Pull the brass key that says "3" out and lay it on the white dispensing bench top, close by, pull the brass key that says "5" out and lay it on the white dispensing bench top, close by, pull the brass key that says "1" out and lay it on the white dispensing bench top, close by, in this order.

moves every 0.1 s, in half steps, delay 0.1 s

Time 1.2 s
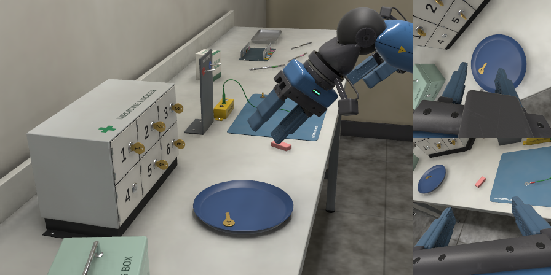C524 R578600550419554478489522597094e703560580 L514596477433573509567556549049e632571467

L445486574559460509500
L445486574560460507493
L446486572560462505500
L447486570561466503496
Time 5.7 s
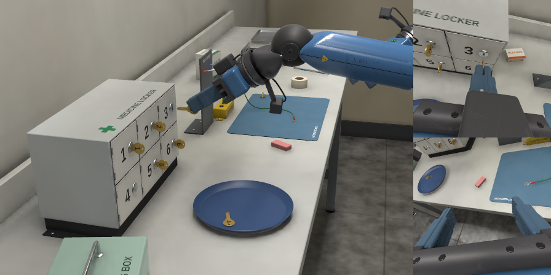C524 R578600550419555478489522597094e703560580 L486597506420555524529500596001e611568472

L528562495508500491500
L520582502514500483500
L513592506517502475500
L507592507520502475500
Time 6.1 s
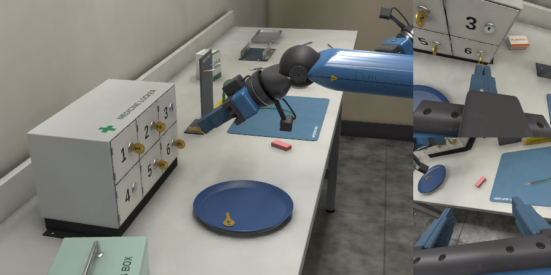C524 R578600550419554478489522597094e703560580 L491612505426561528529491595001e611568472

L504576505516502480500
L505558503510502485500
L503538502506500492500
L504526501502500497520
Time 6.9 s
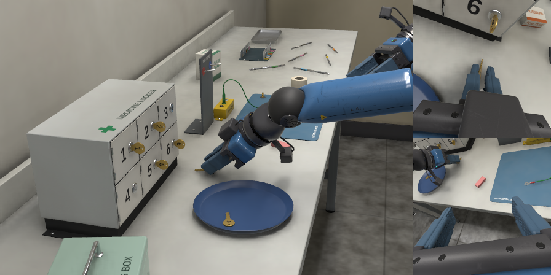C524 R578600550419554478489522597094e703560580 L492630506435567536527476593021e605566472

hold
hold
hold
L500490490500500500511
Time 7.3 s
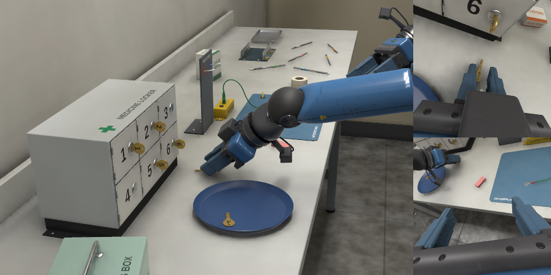C524 R578600550419554478489522597094e703560580 L492630506435567536527476593021e605566472

L499478480
L494462469497500505500
L491452457492500512509
L478452436485498519500
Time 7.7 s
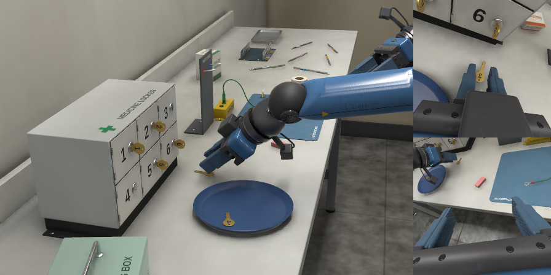C524 R578600550419554478489522597094e703560580 L491623501434566535528479594032e608567470

L462456421481498524500
L452460421483498525500
L449470436485498521500
L444486469489498512500
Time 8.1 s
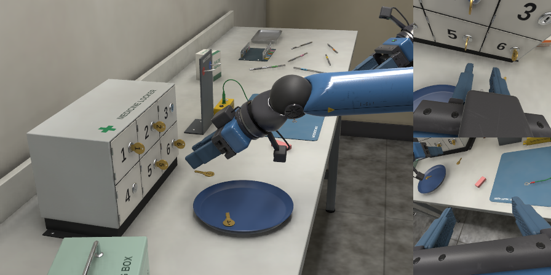C524 R578600550419554478489522597094e703560580 L483614485423558526529495596030e606567468

L443500498
L453508512499500502500
L469512510
L485508504
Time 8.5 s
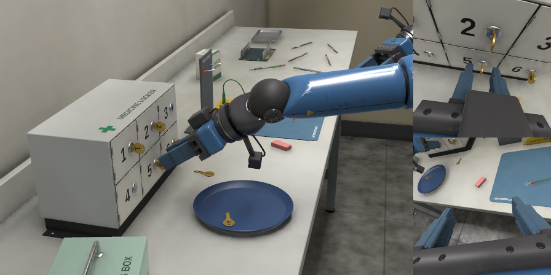C524 R578600550419555478489522597094e703560580 L472615484420556524529500596030e595562468

hold
hold
L502498501500500500470
hold
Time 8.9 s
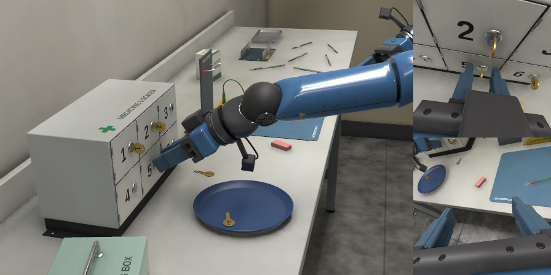C524 R578600550419554478489522597094e703560580 L471615484420555524529500596030e595562468

hold
hold
hold
hold
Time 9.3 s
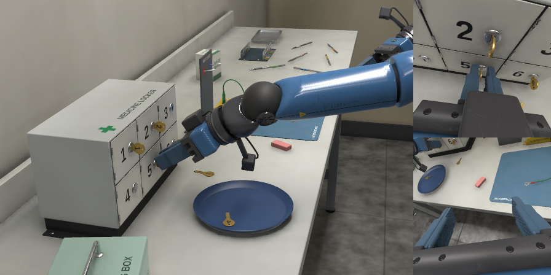C524 R578600550419555478489522597094e703560580 L471615485420556524529500596002e595562468

L503498499
L515500496
L528500490
L540500488
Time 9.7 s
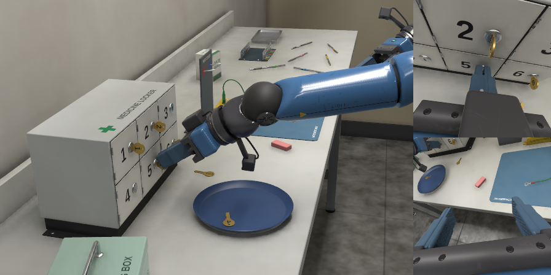C524 R577601550419555478489522597094e703560580 L472615484420555524529500596001e597563468

L540498488
L525498493
hold
hold
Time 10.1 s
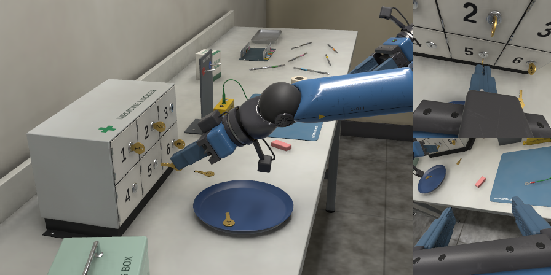C524 R578600550419554478489522597094e703560580 L478615482420555524529500596001e603565467

L497502501
hold
hold
L504510501505500493500
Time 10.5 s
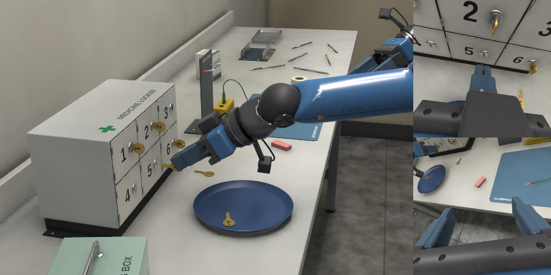C524 R578600550419555478489522597094e703560580 L478616482420556524529500596001e603565467

L506524502512500486500
L506536502516502480500
L508542503517502475500
L507538505516502477500
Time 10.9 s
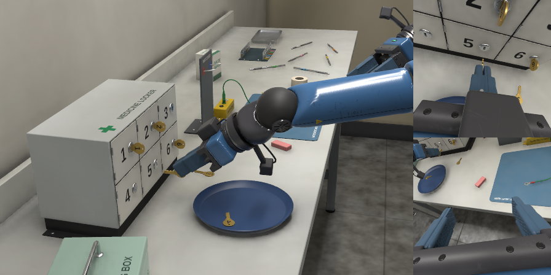C524 R578600550419554478489522597094e703560580 L479622483428562530529488595001e598563466

L507532505515502481500
L506526502510500490500
L503522499502500497520
L503512499
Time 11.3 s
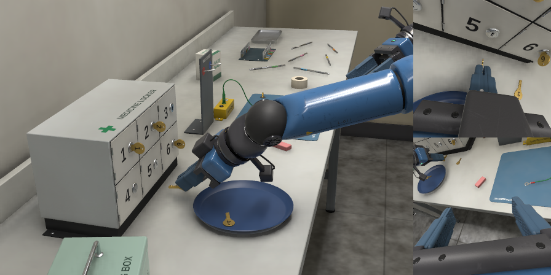C524 R578600550419555478489522597094e703560580 L480629483435567536527476593001e593561465

hold
hold
hold
hold
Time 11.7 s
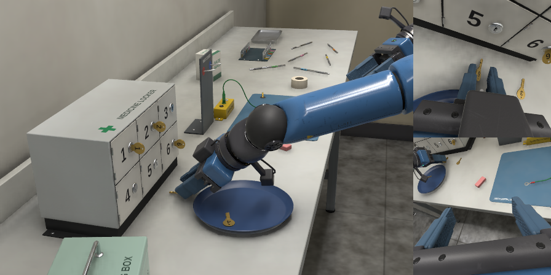C524 R578600550419554478489522597094e703560580 L480630483435567536528476593021e593561465

L500500500
hold
L500500500
hold
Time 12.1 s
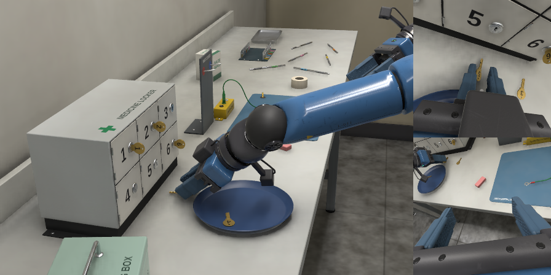C524 R578600550419554478489522597094e703560580 L480630483435567536528476593021e593561465

hold
hold
hold
hold
L499500502
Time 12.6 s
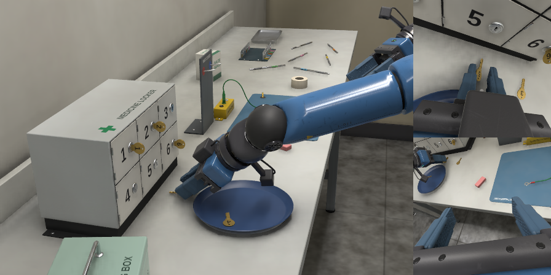C524 R578600550419554478489522597094e703560580 L480630483435567536528476593021e593561465

hold
hold
hold
L500490490501500498511
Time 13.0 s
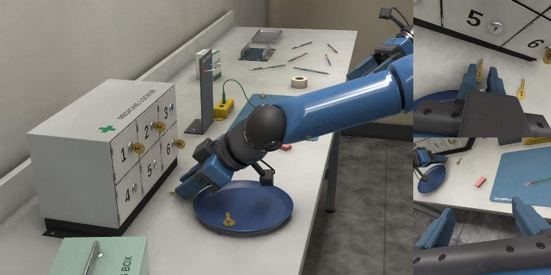C524 R578600550419554478489522597094e703560580 L480630483435567536528476593021e593561465

L499476480500500500500
L501456474498500503500
L503438471495500507510
L496426456491498513500
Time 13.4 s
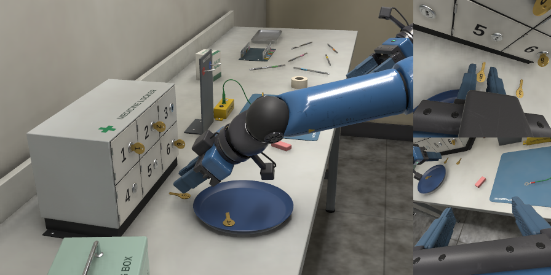C524 R578600550419555478489522597094e703560580 L480621478434566535528478594032e597563464

L488420443488498518500
L483416437486498520500
L480418438486498520500
L475426444488498518500
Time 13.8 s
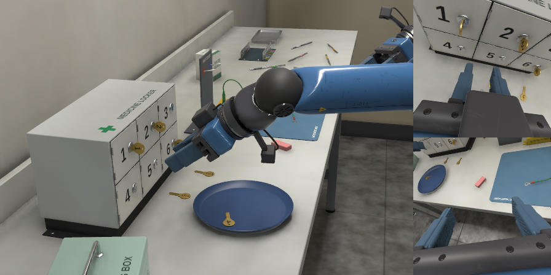C524 R578600550419554478489522597094e703560580 L477603465424559528529492595031e600564462

L468436454489498516500
L456464479493500510500
L447492503
L453506512
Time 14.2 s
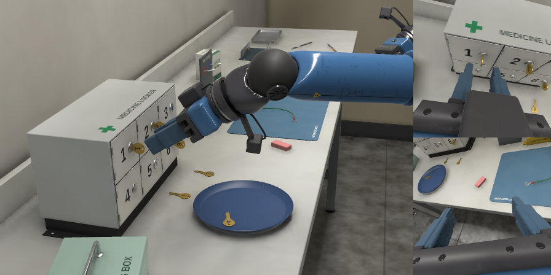C524 R578600550419554478489522597094e703560580 L468594459420555525529499596031e594561460

L467512509
L484508506
hold
hold
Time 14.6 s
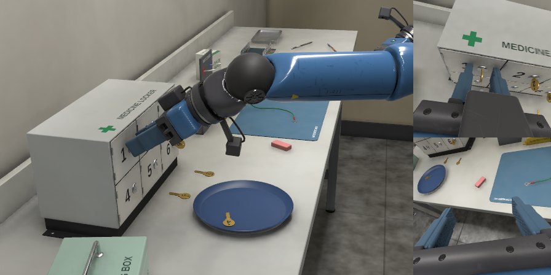C524 R578600550419555478489522597094e703560580 L463596461420555524529499596031e589559460

hold
hold
hold
L500500500499500502469
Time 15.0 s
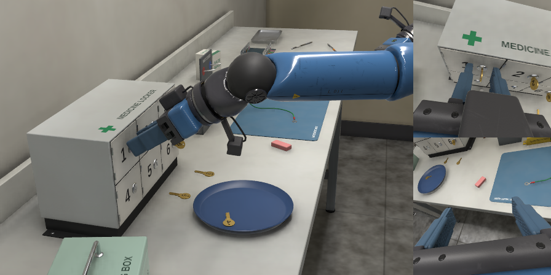C524 R578600550419554478489522597094e703560580 L464596461420555524529499596031e589559460

L500500500
L500500500500500500500
L500498500
hold
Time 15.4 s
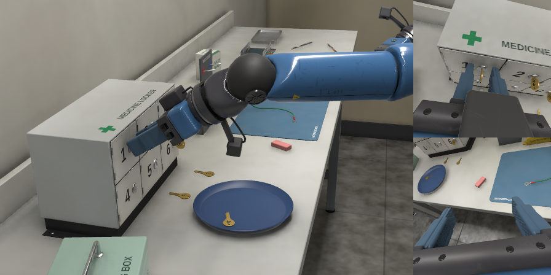C524 R578600550419554478489522597094e703560580 L463596461420554524529500596014e589559460

hold
hold
hold
L508500496
L522500493
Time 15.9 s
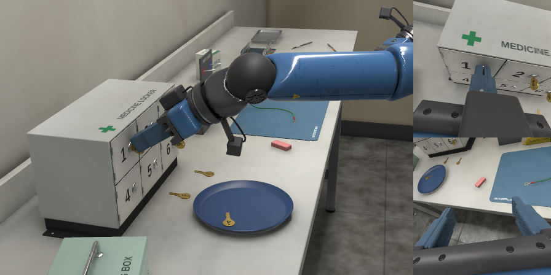C524 R578600550419555478489522597094e703560580 L464596461419554524529500596001e590559460

L534500489
L541500487
L534500489
hold
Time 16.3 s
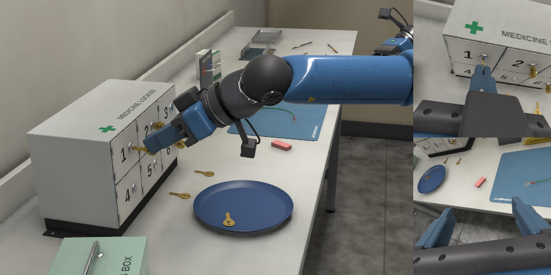C524 R578600550419554478489522597094e703560580 L471596459419554524529500596001e596563460

hold
hold
hold
hold
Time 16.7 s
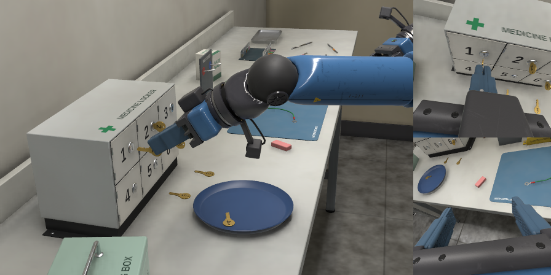C524 R578600550419555478489522597094e703560580 L471596459420554524529500596001e597563460

L504520498494498498500
L508544496486498495500
L511568495481498492500
L510584492478498490500
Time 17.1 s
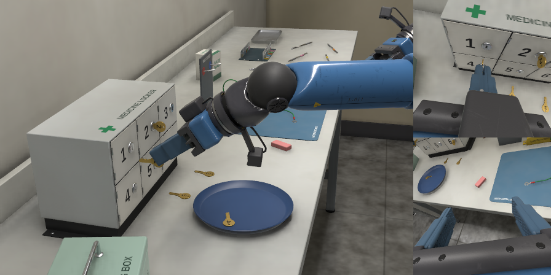C524 R578600550419554478489522597094e703560580 L472605458421559518528507596001e597563461

L510590492475498490500
L510586492477498491500
L509570494480498494500
L508550496486498495500
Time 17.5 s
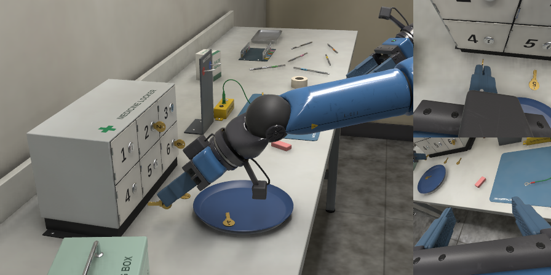C524 R578600550419555478489522597094e703560580 L474625456425566506527523593001e594562462

L507536497492500497500
L504524498497500498520
L500510500
hold
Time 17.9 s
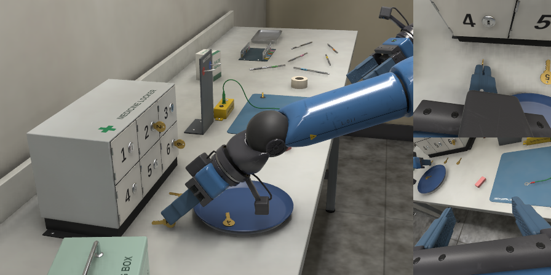C524 R578600550419554478489522597094e703560580 L475629456426567504527524593001e592561462

L500500500
hold
hold
hold
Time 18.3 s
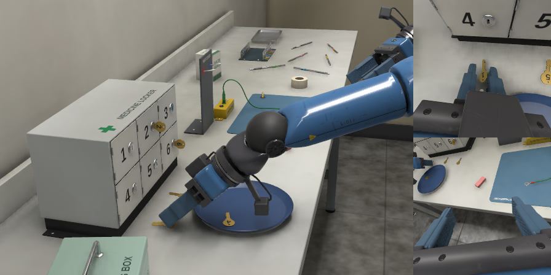C524 R578600550419554478489522597094e703560580 L475629456426567504527524593021e592561462

hold
L504490508500500500511
L510480514500500500518
L520464509504500501500
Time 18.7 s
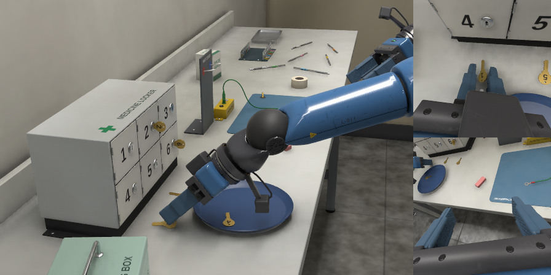C524 R578600550419555478489522597094e703560580 L476626458426567504528524593031e594562463

L532446500508500503539
L546436493515502506500
L558432494524502507532
L562432494529502508500
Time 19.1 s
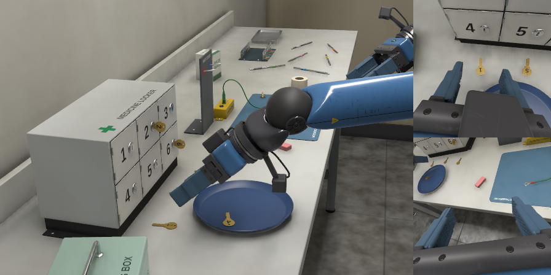C524 R578600550419554478489522597094e703560580 L485614457424564512527514595077e608567463

L558436494526502508517
L544452496520502506500
L528466498514502505500
L513482499
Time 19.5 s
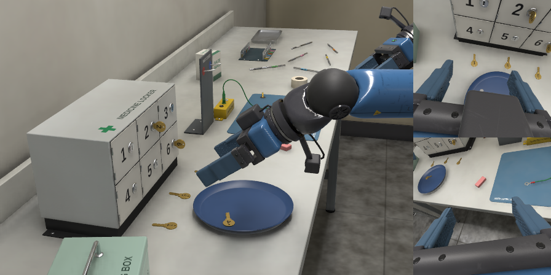C524 R578600550419554478489522597094e703560580 L496603456421558522528501596094e619569463

hold
L500500500
hold
hold
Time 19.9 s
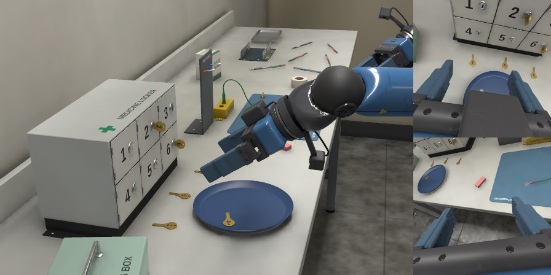C524 R578600550419555478489522597094e703560580 L496602456421557523528500596094e619569463

hold
hold
hold
hold
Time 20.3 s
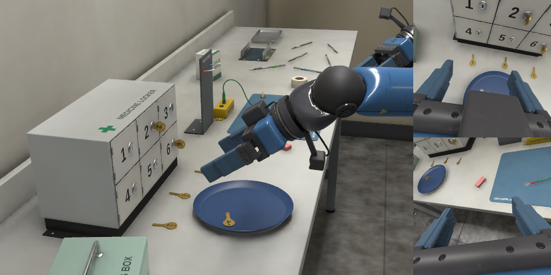C524 R578600550419554478489522597094e703560580 L496602456421557523528501596094e619569463

hold
hold
hold
hold
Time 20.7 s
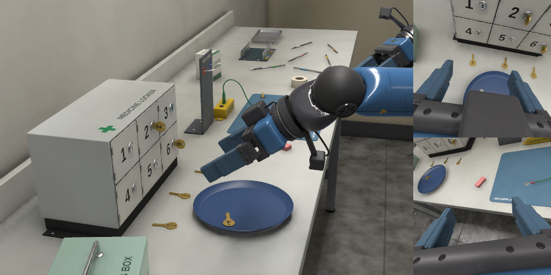C524 R578600550419554478489522597094e703560580 L496602456421557523528500596094e619569463

done
